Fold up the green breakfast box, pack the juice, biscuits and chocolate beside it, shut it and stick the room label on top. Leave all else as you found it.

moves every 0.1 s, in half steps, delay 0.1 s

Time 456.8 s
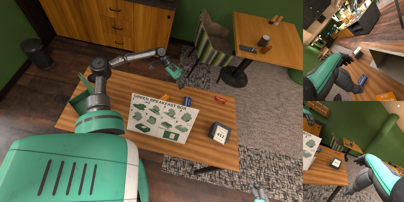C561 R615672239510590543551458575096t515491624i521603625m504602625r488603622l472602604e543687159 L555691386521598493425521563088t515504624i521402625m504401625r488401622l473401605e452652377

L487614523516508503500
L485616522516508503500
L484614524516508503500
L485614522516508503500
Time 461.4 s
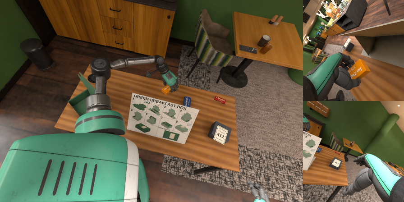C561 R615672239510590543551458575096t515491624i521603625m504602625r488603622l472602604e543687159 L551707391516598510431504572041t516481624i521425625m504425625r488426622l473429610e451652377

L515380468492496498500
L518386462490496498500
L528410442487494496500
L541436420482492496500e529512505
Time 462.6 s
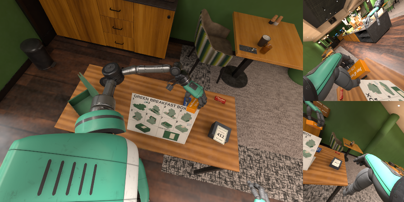C561 R615672239510590543551458575096t515491624i521603625m504602625r488603622l472602604e543687159 L575673342525594478421533552041t515482624i521426625m504425625r488426622l473429610e467662377

L532500438485492495500
L510500478
hold
hold
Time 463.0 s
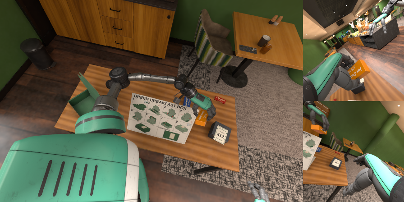C561 R615673239510590543551458575096t515491624i521603625m504602625r488603622l472602604e543687159 L584673324530590468419542542041t515482624i521426625m504425625r488426622l473429610e474666375

hold
hold
B501499502
B502498507
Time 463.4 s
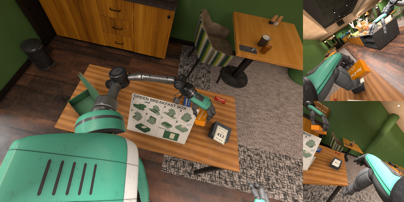C561 R615672239510590543551458575096t515491624i521603625m504602625r488603622l472602604e543687159 L584673325530590467419542541041t515482624i521426625m504425625r488426622l473429610e474666375

B503496516
B504494525
B506492533
B507490540
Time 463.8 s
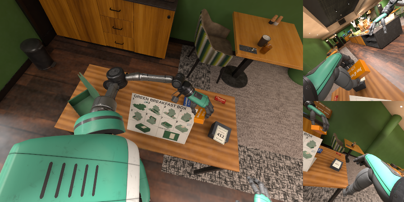C561 R616672244508590543547458577096t515491624i521603625m504602625r488603622l472602604e548687161 L582673328532590469418542538041t515482624i521426625m504425625r488426622l473429610e470666374

B509488548
B510486555
B512485560
B513484566
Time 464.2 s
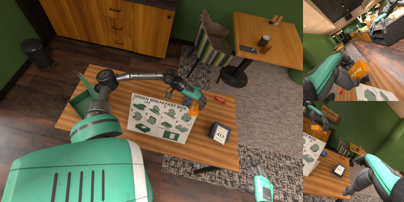C561 R620672261502590544536458583096t515491624i521603625m504602625r488603622l472602604e565687169 L575673340536590474413542526041t515482624i521426625m504425625r488426622l473429610e457666369

B514482571
B514481575
B515481578
B516481580
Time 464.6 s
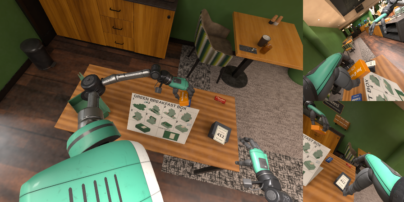C561 R622672287493590544518458589096t515491624i521603625m504602625r488603622l472602604e587687185 L561673354541590482410542507041t515482624i521426625m504425625r488426622l473429610e440666358

B516480582
B516480583
B516480582
B516480580
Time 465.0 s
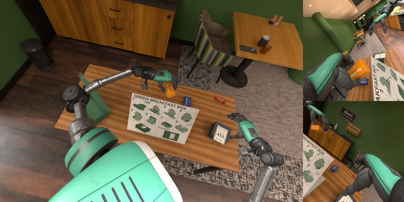C561 R617672317482590540495458591096t515491624i521603625m504602625r488603622l472602604e608687210 L541673367544590492411542484041t515482624i521426625m504425625r488426622l473429610e423666341

B515481579
B515482576
B514482572
B513483567
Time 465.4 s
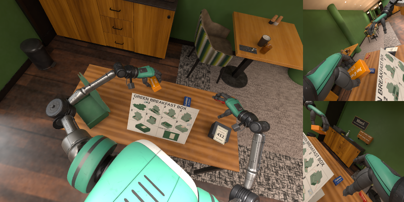C561 R606672344473590535474458587096t515491624i521603625m504602625r488603622l472602604e623687238 L520673375544590503417542464041t515482624i521426625m504425625r488426622l473429610e411666321

B512485562
B511486556
B509488549
B508490542
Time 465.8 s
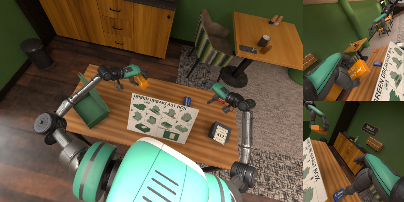C561 R592672364467590529458458580096t515491624i521603625m504602625r488603622l472602604e629687262 L502673377543590511425542449041t515482624i521426625m504425625r488426622l473429610e406666304

B506492534
B505493526
B503495518
B502497510
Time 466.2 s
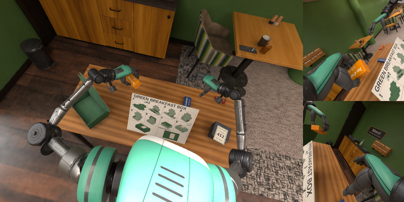C561 R583673373464590526449458575096t515491624i521603625m504602625r488603622l472602604e630687276 L492673377542590516431542441041t515482624i521426625m504425625r488426622l473429610e404666294

hold
hold
hold
R516504518503486484500
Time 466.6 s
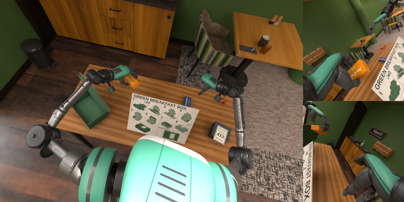C561 R581672375464590525448458574096t515491624i521603625m504602625r488603622l472602604e630687279 L491673377541590517432542440041t515482624i521426625m504425625r488426622l473429610e404666292

R534510541508472469500
R549516559509466462500
R557528567509466462500
R543560549508472469500
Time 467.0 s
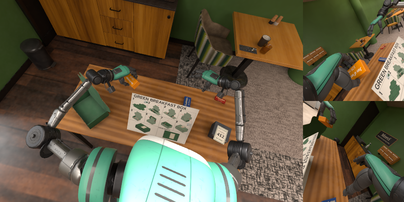C561 R588675382477594524429466562096t515491624i521603625m504602625r488603622l472602604e627681287 L491673377541590517432542440041t515482624i521426625m504425625r488426622l473429610e404666292

R524594525508478475500
R511612510506482478500
R507614503505482480500
R505616503506484483500
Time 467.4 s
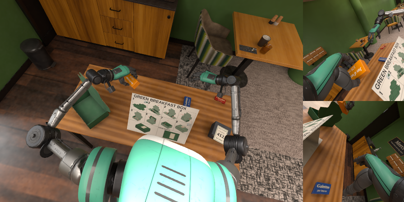C561 R595693390491596526414479547096t515491624i521603625m504602625r488603622l472602604e623681292 L490673377541590517432542440041t515482624i521426625m504425625r488426622l473429610e404666292

R503616504506484483500
R503614504504484482500
R503614504505484480500
R505614504505484480500 Li499510499r501503499
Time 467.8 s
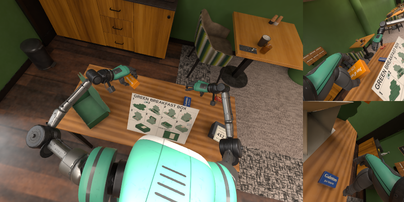C561 R596718391501596529407490535096t515491624i521603625m504602625r488603622l472602604e620688290 L490673377541590517432542440041t515482624i521426625m504425625r488426622l473429610e404666292

R503606504504484482500
R504564502
R501522498502496496500
R501500498
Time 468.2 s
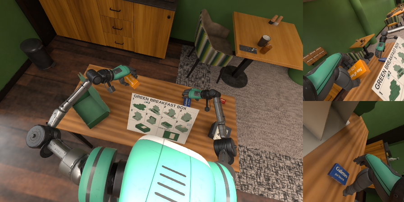C561 R597739393509594533403500525096t515491624i521603625m504602625r488603622l472602604e616692291 L490673377541590517432542440041t515482624i521426626m504425625r488426621l473429610e404666292

hold
R500502500t500504500i500499500m500496500r500498500l500498501
R500530504500498500500t500506500i500493500m500494500r500493500l500494503
R498560508500496500500t500506500i500490500m500494500r500489500l500493504 Lm501504499r500502500
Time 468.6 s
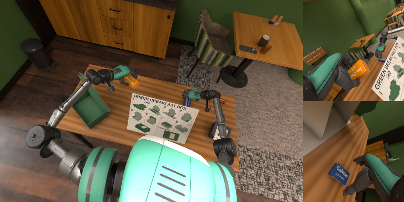C561 R597740392509594533403501524094t515492624i521602625m504601625r488603622l472601604e616692291 L490673377541590517432542440041t515482624i521426626m504425625r488426621l473429610e404666292

R497566505t500506500i500496499m500494500r500496500l500498501
R499556502500498500500t500505501i500497500m500495501r500496500l500497501
R500546500t500509501i500497501
R500536500t500502500i500498500r500499500
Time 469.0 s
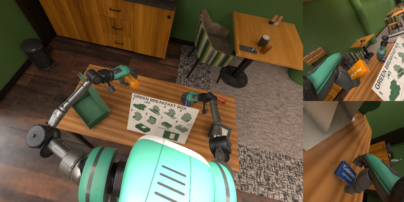C561 R597753394508594533403500522078t515500624i521594625m504593625r488595622l473595607e610693294 L490673377541590517432542440041t515482624i521426626m504425625r488425622l473429610e404666292

R500520500t500506500i500497500m500499500r500499500
R500506500t500511500i500494500m500497500
Rt500497500i500501500m501500500
Rm500501500
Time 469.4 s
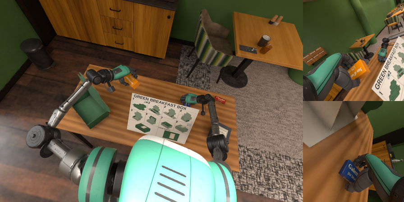C561 R597758394508594533402500522067t515508625i521589626m504591626r488593622l473590609e608693296 L490673377541590517432542440041t515482624i521426626m504425625r488425622l473429610e404666292

hold
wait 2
R500498500
hold
hold
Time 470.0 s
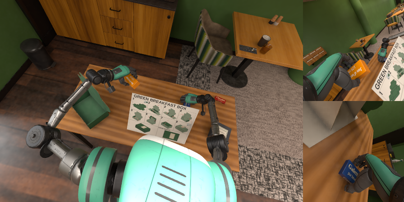C561 R597758394508594533402501522075t515502625i521592626m504592626r488592622l473590609e608693296 L490673377541590517432542440041t515482624i521426626m504425625r488425622l473429610e404666292

hold
Rt500504500i500495500m500495500r500496500l499495500
Rt500509500i500490500m500489500r500490500l499489500
R500500500t500510500i500489500m500488500r500489500l500489500 Lt501482497m500504499
Rt500509500i500489500m500488500r500489500l500496500
Rt500509500i500495500m500495500r500495500l500496500
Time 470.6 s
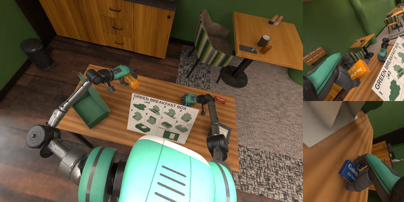C561 R597758394508594533402501522058t515509625i521583626m504582626r488584622l473580609e607693296 L490673377541590517432542440041t515482624i521426626m504425625r488425622l473429610e404666292

Rt500497500i500499500m500499500r500495500
Rt500503499i500499499m500499499r500495500
Rt500508499i500495499m500497499
Rt501513499i500494499m500496499
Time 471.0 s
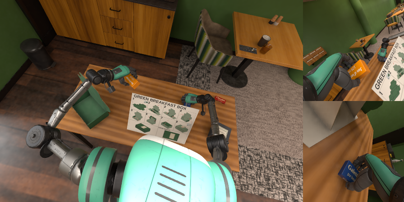C561 R597758394508594533402501522053t515511625i521579625m504578626r488576622l473576609e607693296 L490673377541590517432542440041t515482624i521426626m504425625r488425622l473429610e404666292

Rt500512499r500497499
Rt500513498i500492499m500494499l500497500
Ri500491499l500496500
R500486500
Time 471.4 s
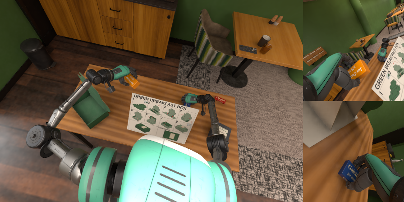C561 R597758394508594533402501522050t516513624i521578625m504578625r488575622l473576609e607693296 L490673377541590517432542440041t515482624i521426626m504425625r488425622l473429610e404666292

R500464500t500513498r500499500
R500440500
R500418500e535486488
R500400500e536478490
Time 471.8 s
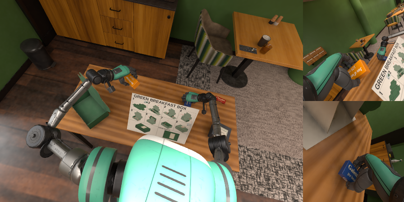C561 R597751394508594533402501522049t516513624i521577625m504576625r488574621l473572609e610693294 L490673377541590517432542440041t515482624i521426626m504425625r488425622l473429610e404666292

R500388500499502502500e531474495
R499382497500504504500e528472498
R496378494499504506500
R495372491497506505500
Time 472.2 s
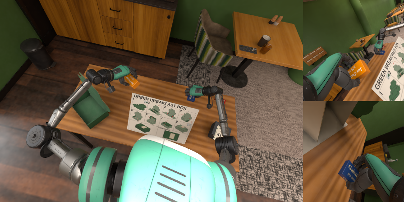C561 R597728394507594533403499523049t516513624i521577625m504576625r488574621l473572609e618688293 L490673377541590517432542440041t515482624i521426626m504425625r488425622l473429610e404666292

R494370490497508507500
R492372489498508510500
R493372488498508510500
R490372484497510512500
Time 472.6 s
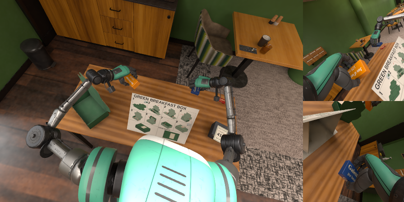C561 R595700391504595532404494528049t516513624i521577625m504576625r488574621l473572609e621681294 L490673377541590517432542440041t515482624i521426626m504425625r488425622l473429610e404666292

R486376478495516515500t499513499r500499500
R481402465493524523500e520484490
R473442450491532533500 Lt502482496i500510497
R468476441490538540500
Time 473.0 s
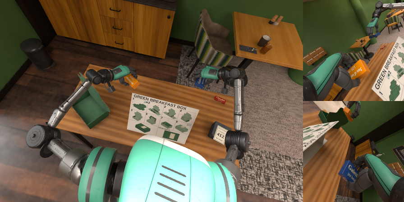C561 R592674386496596528410484540049t515513624i521577625m504576625r488574622l473572609e624674295 L490673377541590517432542440041t515482624i521426626m504425625r488425622l473429610e404666292

R467492440491540542500
R468500438488538543500
R468502438488538543500
R472500451491530533500
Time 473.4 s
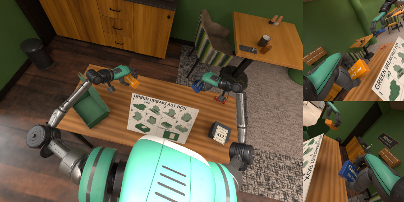C561 R585671374477594526429466562049t515512624i521577625m504576625r488574622l473572609e631684281 L491673377541590517432542440041t516481624i521426625m504425625r488426622l473429610e404666292

R485498475495514515500
hold
Rt501514499i499493500
Lt500483497
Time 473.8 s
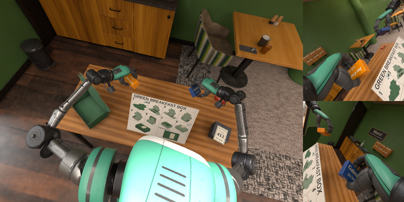C561 R580671366464590526448458575049t514512624i521577625m504576625r488574622l473572609e634688273 L490673377541590517432542440041t516481624i521426625m504425625r488426622l473429610e404666292

R500500500
hold
B499502500
B498507498
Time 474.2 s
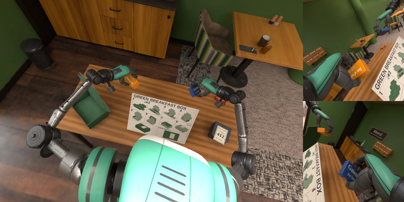C561 R580671366464590525448458575049t515513624i520577626m503577625r488574622l473572609e633688273 L490673377541590517432542440041t516482624i521426625m504425625r488426622l473429610e404666292

B497513496
B495518494
B494523492
B493527491
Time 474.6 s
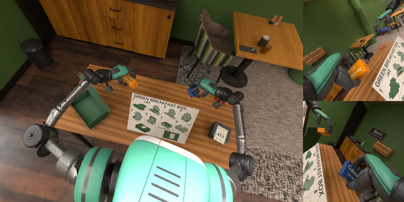C561 R577672365464590525449458575049t515513624i520577626m503577625r488574622l473572609e629688271 L487673377541590516432542440041t516482624i521426625m504425625r488426622l473429610e399666293

B492531489
B490535488
B489539487
B488543486
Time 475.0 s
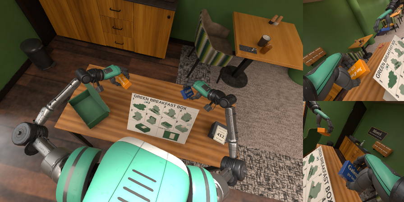C561 R567672361465590527451458577049t515513624i520577626m503577625r488574622l473572609e616688266 L478673376542590515430542443041t516482624i521426625m504425625r488426622l473429610e387666295

B488546485
B488548484
B487550483
B486551482
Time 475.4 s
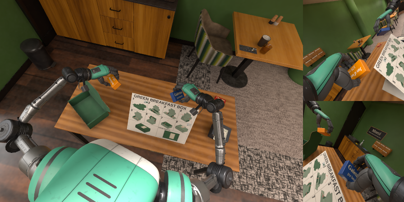C561 R552671356467590528455458579049t515513624i520577626m503577625r488574622l473572609e597688258 L463673374543590513427542446041t516482624i521426625m504425625r488426622l473429610e370666298

B486552482
B486553482
B486553482
B487552483
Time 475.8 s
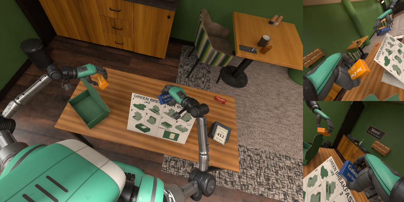C561 R535671351468590530459458581049t515513624i520577626m503577625r488574622l473572609e574688251 L447673374543590511425542450041t516482624i521426625m504425625r488426622l473429610e349666303

Lt499483497i500510499m499504499 B487551483
B487549483
B487547484
B488545485
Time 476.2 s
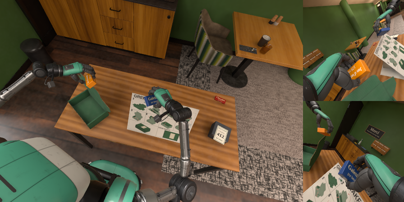C561 R519671348470590531463459583049t515513624i520577626m503577625r488574622l473572609e552688245 L433673375544590509422542453041t515482624i521426625m504425625r488426622l473429610e330666309

B489542486
B490538487
B491534489
B492530490
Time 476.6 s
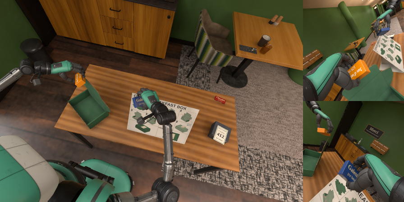C561 R503671345471590533467458585049t515513624i520577626m503577625r488574622l473572609e533688241 L418673376544589507420543457041t515482624i521426625m503425625r488425622l473429610e314666314

B493526491
B494521492
B496516495
B497511497
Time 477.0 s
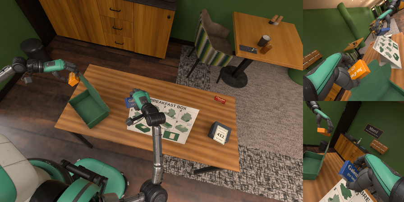C561 R494671343472590534469459586049t515513624i520577626m503577625r488574622l473572609e521688239 L410673377544589505419543460041t515482624i521426625m503425625r488425622l473429610e304666318

B498506498
hold
hold
hold
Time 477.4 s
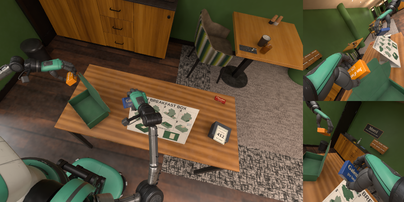C561 R491671343473590534470459586049t515513624i520577626m503577625r488574622l473572609e518688239 L408673377544589505419542460041t515482624i521426625m503425625r488425622l473429610e302666319

hold
hold
L486536491508522506500
L480574482517542515500
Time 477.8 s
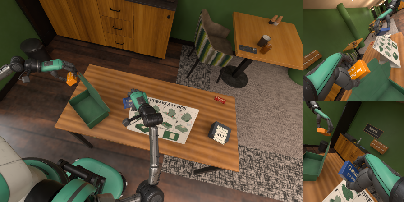C561 R492671343472590534470458586049t515513624i520577626m503577625r488574622l473572609e518688239 L408673377544590505419542460041t515482624i521426625m503425625r488425622l473429610e302666319

L476590480520550518500
L475588479518550518500
L475588479518550518500
L475586479520550518500
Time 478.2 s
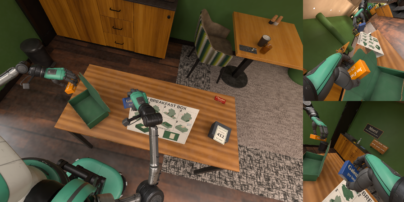C561 R492671343472590534470458586049t515513624i520577626m503577625r488574622l473572609e518688239 L403691373535594504406535495041t515482624i521426625m503425625r488425622l473429610e302671318

L476586480520550518500t501482497m501504499
L480588482520550518500
L490588493521550517500e532522517
L504588506519550516500
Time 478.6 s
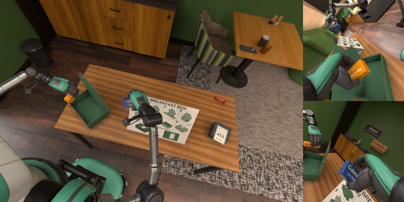C561 R492671343472590534470458586049t515513624i520577626m503577625r488574622l473572609e518688239 L397711369524597507409520535041t515482624i521426625m504425625r488425622l473429610e306677319

L520586523518550518500
L530580530518546518500
L523548522513530510500
hold
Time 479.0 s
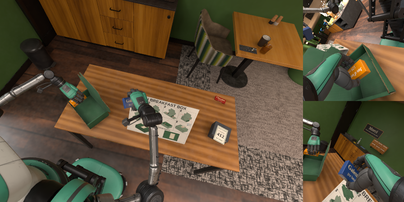C561 R492671343472590534470459586049t515513624i520577626m503577625r488574622l473572609e518688239 L400730373516598513427503568041t515482625i521426625m504425625r488425622l473429610e320683326

hold
hold
hold
hold
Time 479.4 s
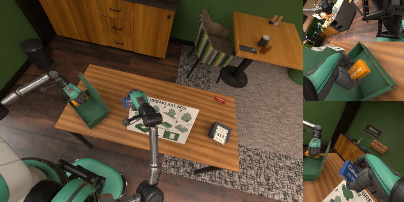C561 R492671343472590534470458586049t515513624i520577626m503577625r488574622l473572609e518687239 L401732374515598514430500571041t515482625i521426625m504425625r488425622l473429610e322684327

L502500501
L501500503
hold
hold
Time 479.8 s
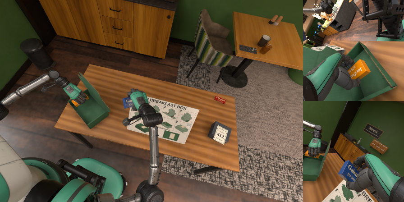C561 R492672343472590534470458586049t515513624i520577626m503577625r488574622l473572609e518688239 L401732374515598514430500571041t515482625i521426625m504425625r488425622l473429610e322684327

hold
L508530506
L514562513
L511576510
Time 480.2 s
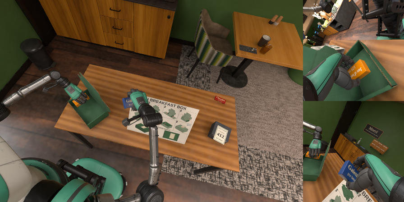C561 R492671343472590534470458586049t515513624i520577626m503577625r488574622l473572609e518687239 L402737375515598514430500571041t515482625i521426625m504425625r488425622l473429610e324685327

Ri500492498 L505574504
L502568501
L499558497
L498542499
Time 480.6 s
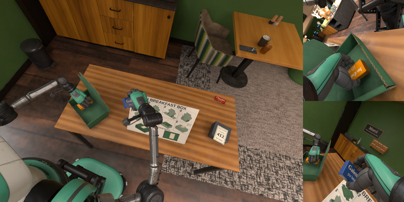C561 R492671343472590534470458586049t515513624i521577625m504576625r488574622l473572609e518688239 L404752376515598514430501571041t515482625i521426625m504425625r488425622l473429610e329690327

L500530500e506504501
L500514500
L500502500
hold
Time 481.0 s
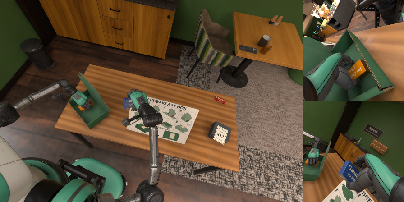C561 R492671343472590534470458586049t515513624i521577625m503576625r488574622l473572609e518688239 L404758376515598515430500571041t515482625i521426625m504425625r488425622l473429610e331692326

hold
Lt501491499i500505499m500502500r500501500
Lt501500500i500500501m500501500r500501500
Lt500501500i500499500m500499500r500499500l500499500
Lt500501500i500498500m500498500r500498500l500498500
Lt500501500m500497500r500497500l500497500
Lt500502500i500497500m500497500r500497500l500496500
Lt500508500i500492500m500492500r500492500l500487500
Lt500507500m500494500
hold
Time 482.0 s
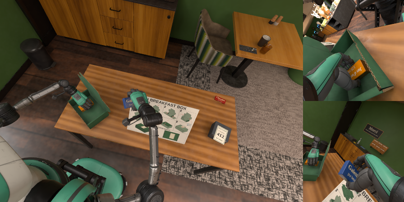C561 R492671343472590534470458586049t515513624i521577625m504576625r488574622l473572609e518688239 L403758376515598515430500571052t515486625i521420626m504420625r488420622l473422610e331692326

Ll500497499
L498488499
L498466499
L497442496t500499500
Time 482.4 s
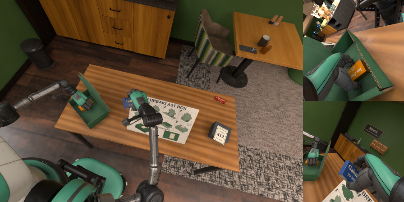C561 R492671343472590534470458586049t515513624i521577625m504576625r488574622l473572609e518688239 L403757376515598514430500571061t515491625i521416626m504416625r488416622l473413609e331691326

L493424492
L489412490
L487404490
L491424491
